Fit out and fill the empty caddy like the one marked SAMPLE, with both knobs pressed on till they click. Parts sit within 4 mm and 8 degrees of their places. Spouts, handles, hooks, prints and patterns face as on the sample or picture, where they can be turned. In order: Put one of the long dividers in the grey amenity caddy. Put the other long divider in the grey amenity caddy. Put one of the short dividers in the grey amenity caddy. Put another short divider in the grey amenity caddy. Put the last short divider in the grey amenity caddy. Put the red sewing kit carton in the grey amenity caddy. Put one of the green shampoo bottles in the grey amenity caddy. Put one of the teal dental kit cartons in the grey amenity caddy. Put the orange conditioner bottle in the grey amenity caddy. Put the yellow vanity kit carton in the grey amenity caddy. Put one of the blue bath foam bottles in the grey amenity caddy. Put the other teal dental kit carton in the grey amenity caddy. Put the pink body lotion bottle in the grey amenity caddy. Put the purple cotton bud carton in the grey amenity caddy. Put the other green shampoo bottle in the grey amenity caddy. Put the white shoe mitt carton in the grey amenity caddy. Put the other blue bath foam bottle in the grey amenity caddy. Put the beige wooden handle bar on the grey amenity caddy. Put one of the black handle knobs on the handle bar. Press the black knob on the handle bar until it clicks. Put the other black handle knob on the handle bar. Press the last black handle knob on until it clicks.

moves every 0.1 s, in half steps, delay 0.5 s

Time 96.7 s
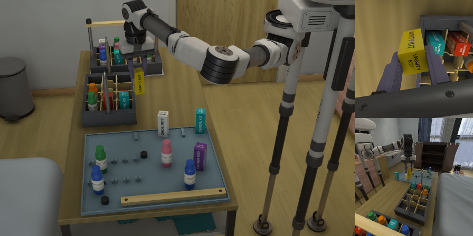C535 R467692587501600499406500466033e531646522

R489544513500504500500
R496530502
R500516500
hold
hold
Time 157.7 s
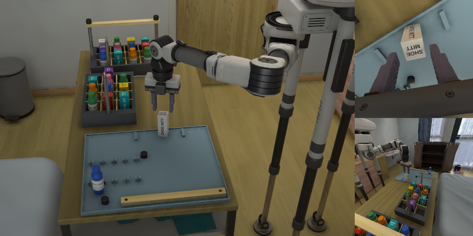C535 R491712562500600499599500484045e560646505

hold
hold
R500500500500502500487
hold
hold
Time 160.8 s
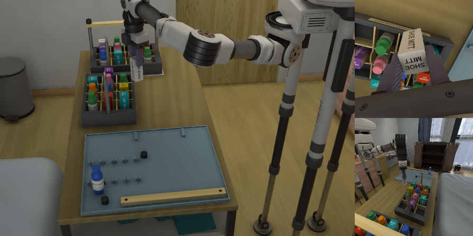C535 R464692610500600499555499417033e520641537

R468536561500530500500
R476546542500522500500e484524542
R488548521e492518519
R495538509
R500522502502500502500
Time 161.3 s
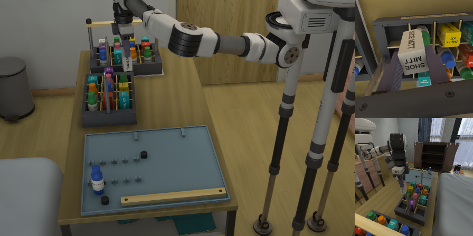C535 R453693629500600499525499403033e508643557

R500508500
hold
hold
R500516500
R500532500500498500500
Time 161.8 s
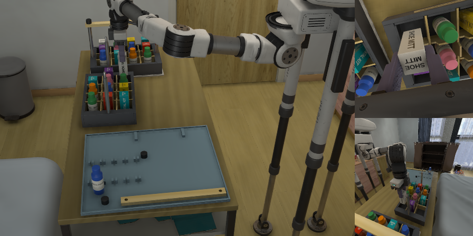C535 R449703637500600499512499401033e504649567

R500548500
R498554500
R500550500
R500538500e498512500
R500526500
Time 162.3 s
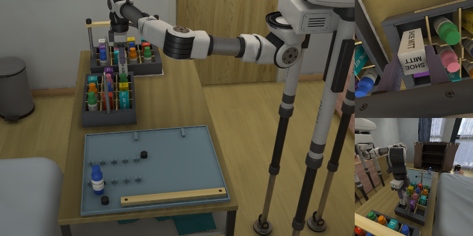C535 R449706637500600500512500401033e504650566

R500518500500500500509
hold
hold
R500500500
hold
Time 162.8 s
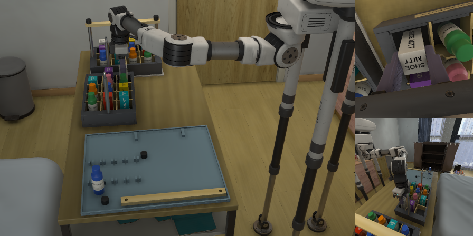C535 R448718637500600500513500401033e503657565

hold
hold
hold
R500478500
R500458498
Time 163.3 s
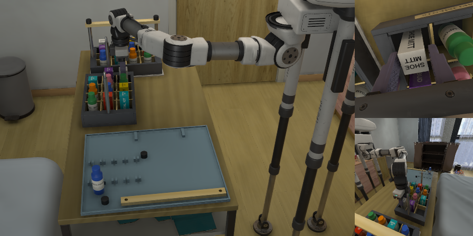C535 R448719637500600500513500401042e503657565

R501442492
R500444478500500500495
R501454450500502500500e516470460
R502466419
R502476397500504500500
R504482391
R503486389500504500500e539490422
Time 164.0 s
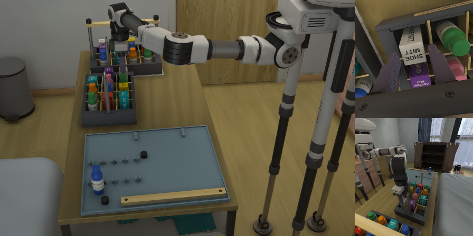C535 R449712637500600500513500401042e503654565

R501488387500504500500e539492428
R501488387500504500500e542496432
R501492387500504498500e544500436
R501492387498504498500e543496444
R501492387498504500500e545498445
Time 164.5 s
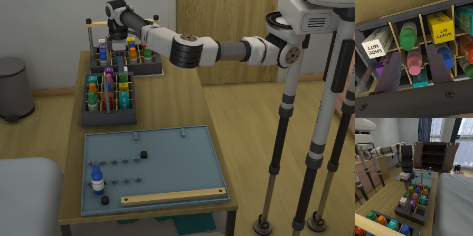C535 R450703616500600500510500401037e510650549

R499494388500504500500e542500452
R497496386500504500500e540504456
R493498386e537504462
R493498388498502500500e533502469
R493498388498504500500e530502473
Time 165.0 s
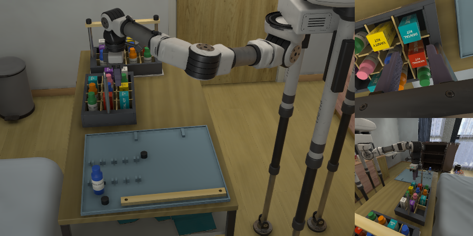C535 R451701587500600500507500400037e521649532

R491498388500504500500e526504477
R489498387e520504482
R489498387500502500500e517504486
R487498389498504500500e507504493
R487500389e502504498
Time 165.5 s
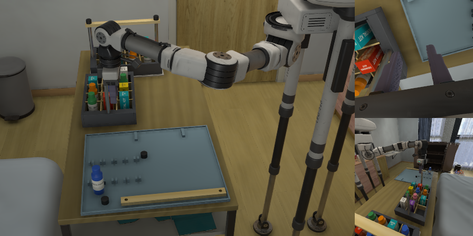C535 R450699557500600500504500400037e532650520

R487502389498502500500e496504502
R487504389498502500500e489506507
R487508389500504500500e479506516
R488514393
R489526411498502500500
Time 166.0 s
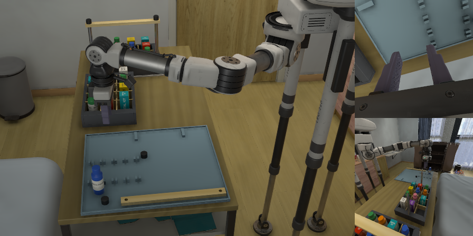C535 R448699528500600500501500400037e537651516

R492538434498502500500
R493542465
R495538488
R498522498
hold
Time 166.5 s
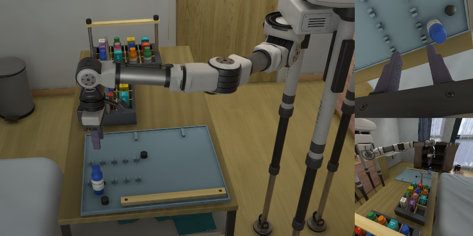C535 R446700499500600501498501400037e533653519

hold
hold
R500510500
R498522502
R498530502
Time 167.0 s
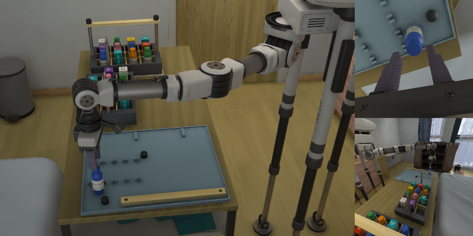C535 R445709490500600500497500400037e529658522

R498532500
R500526498
R502520500
R502510500
R500504500
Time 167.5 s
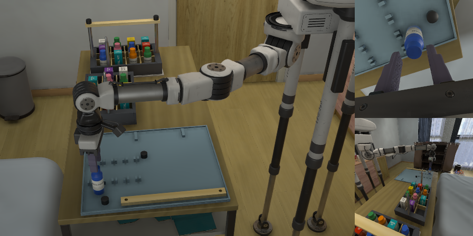C535 R445712490500600500497500400037e529659522

hold
R500500500500500500483
R500500500
hold
hold
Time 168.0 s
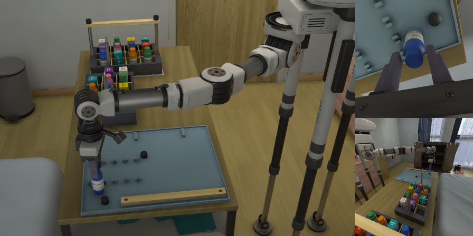C535 R445717490500600500497500400037e529662521

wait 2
R500490500
R500472500
R499450508500498502500e504466500
R496436524500494500500e504462502
R492434547500486500500e504466502
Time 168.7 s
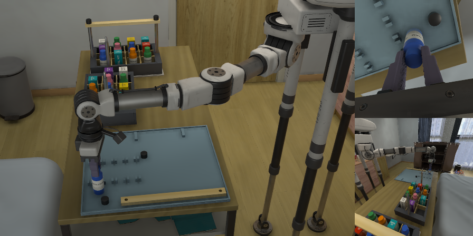C535 R445717490500600500497500400022e529662521

R487446578500478500500e504472502
R487460596500472500500e504476502
R484464604500470500500e497476508
R484470606500468500500
R484476608500468500500
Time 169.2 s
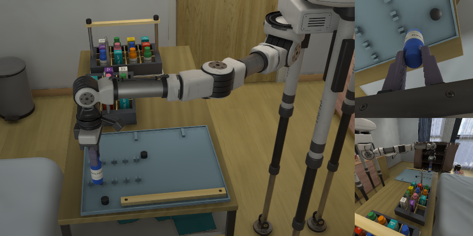C535 R444706493500600500500500400022e530657521

R484478606500468500500
R482478608502468500500e477484528
R484478608502468500500e471482533
R484478608500470500500e471484537
R484480608500470500500e470486541
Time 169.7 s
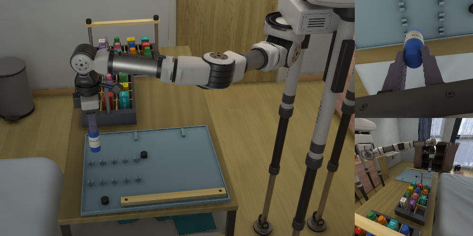C535 R440697518500600499526499403022e529651523

R484480606500468500500e468486545
R484480606502468500500e467488549
R484480608502468500500e467490553
R484484608500468500500e469490557
R484486610500468500500e468490563
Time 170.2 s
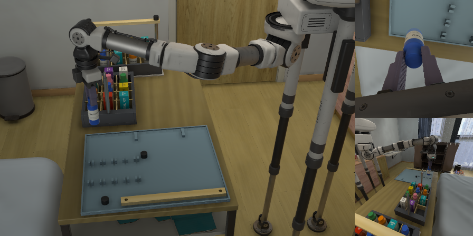C535 R435692546500600499552499414022e523647530

R484490608500468500500e468494567
R484492610500470502500e470496569
R484498610500470502500e473498573
R486502610502468500500e473502579
R486508608502468500500e474506583
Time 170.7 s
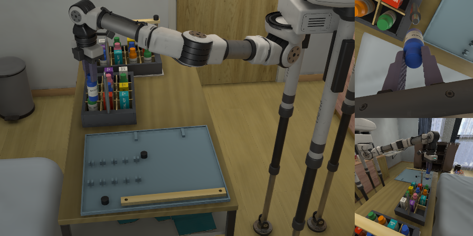C535 R430687574500600499574499433022e514644543

R486514608500470500500e478510588
R486520608500470500500e481512594
R484526606500470500500
R485532592500474502500
R485536576500480502500
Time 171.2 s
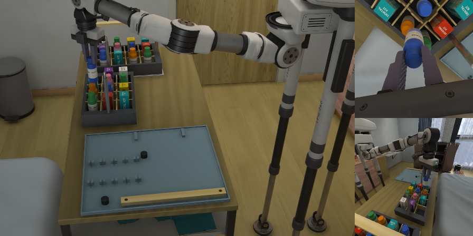C535 R426686603500600500590500457022e506643562

R489538549500486500500
R492538525500492500500
R497530506
R500514500
hold
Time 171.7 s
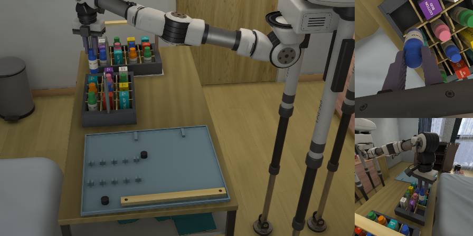C535 R421693629500600500598500481022e501647587

R500498500
hold
hold
R500516500500500502500
R500534500
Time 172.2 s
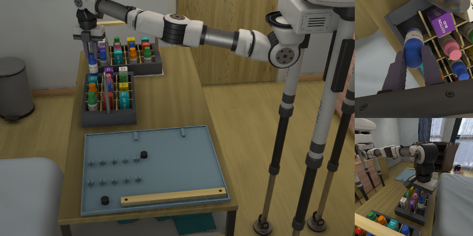C535 R420700634500600500599500486022e501652595

R498550498
R498554500e499522490
R500550500e497518492
R502538500
R500526500
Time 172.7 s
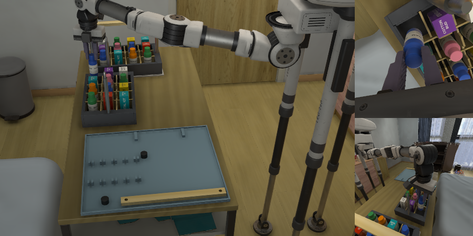C535 R420702634499600500599501486022e501653594

R500518500500500500510
R500508502
hold
hold
hold
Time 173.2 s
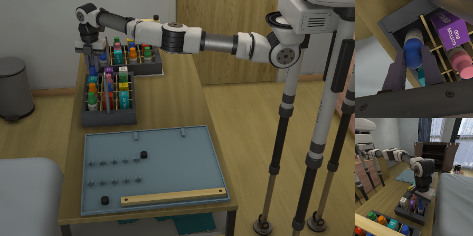C535 R420714634499600500599501486022e500658591

hold
R500480500
R502460498
R507448489500504500500
R514452475500506500505
R529462451500512500500e506468415
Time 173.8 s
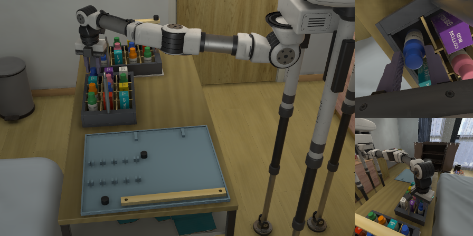C535 R420716634499600500599501486032e500659591

R545474427500518500500
R556480410500522500500
R559484406500524500500
R561488404500526498500e541484380
R561492402500526498500e546484389
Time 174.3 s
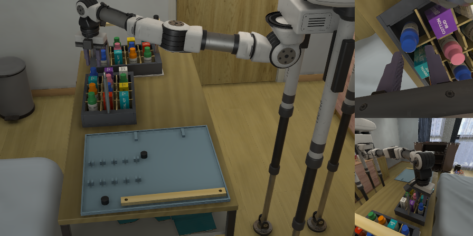C535 R422706631499600500598501483032e500655587

R561494402500526498500e550490397
R559494402500526498500e557494402
R559494402500526498500e560496410
R559496400500524498500e562500416
R557500400500524498500e569504419
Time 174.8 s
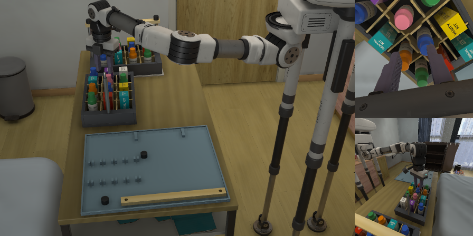C535 R437701608498600500593502463037e507649555

R555504398500524498500e571506425
R553508399500524498500e574508431
R551512399500524498500e574510437
R549516399500524498500e575514443
R547520399500524498500e575516449
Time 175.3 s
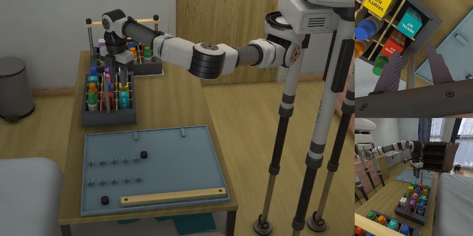C535 R453700583499600500582501443037e523647530

R547522399500524500500e574518455
R547522399498524500500e576518459
R547522399498524500500e575518465
R544524397500524498500e575518469
R544524397500524498500e568516475
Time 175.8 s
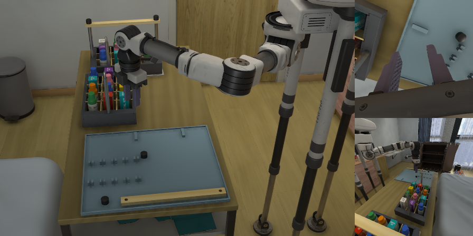C535 R467703557500600500567500426037e542650513

R545524399500524500500e566516480
R545526399498524500500
R545526399498522500500
R545526399500522500500
R545528399500524500500e556512493
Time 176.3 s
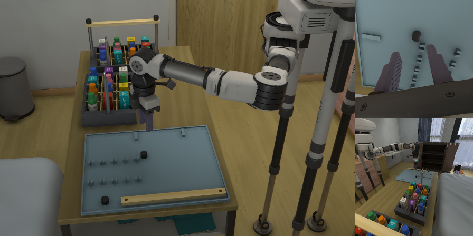C535 R479709530500600500550500413037e563655503

R545532401500524498500
R541536406498522498500
R535542422498518500500
R527548441498514500500
R513548469500508500500e508518499
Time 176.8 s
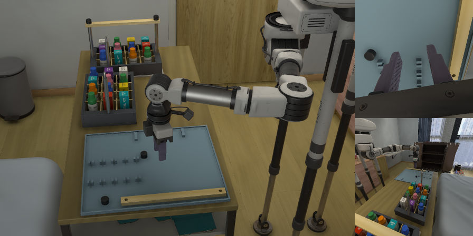C535 R491716504500600500530500405037e580660498

R505540487
R500524498
hold
hold
hold
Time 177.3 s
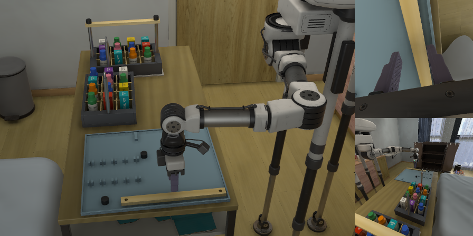C535 R501726484500600500514500401037e589666498

R500506500
R500512500
R500516500
R500518500
R500516502
R498512502
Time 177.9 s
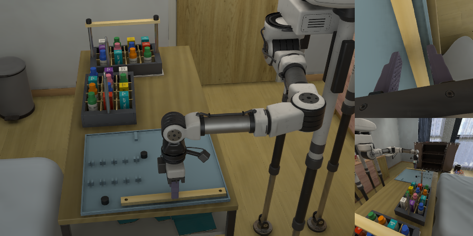C535 R501731484500600500514500401037e590668498

R498506500
hold
hold
R500500500500500500482
hold
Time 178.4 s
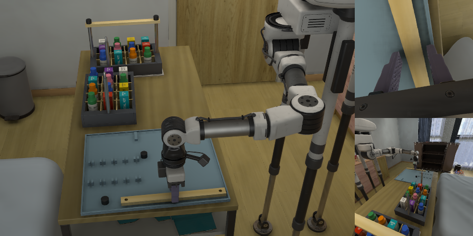C535 R501735484500600500514500401037e589670498

hold
hold
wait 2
R500496500498500500495
R500478500
R500456502
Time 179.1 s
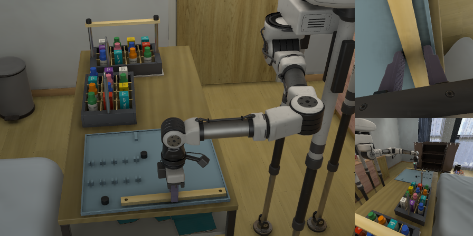C535 R501735484500600500514500401024e589671498

R495434511502504500500e498466498
R488420523502508500500e492456501
R474416545500516500500e480454502
R464420564500522500500e464462503
R457426576500526500500e458460506
R454432583500528500500
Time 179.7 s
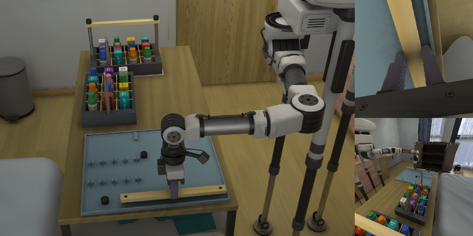C535 R501731484500600499514499401024e590669498

R452438587500530500500
R452442587500530500500
R452444587500530500500e439470516
R450444589502530500500e436468520
R450444589500530500500e432470525
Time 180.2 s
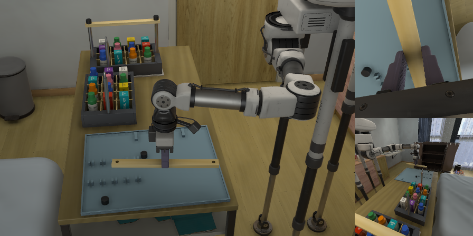C535 R493711496500600499499499400024e583658498

R450448591500530500500e432474529
R452448591500532500500e429470535
R453450593502532500500e427472539
R451452593500532500500e428476543
R451456595500534500500e428478547
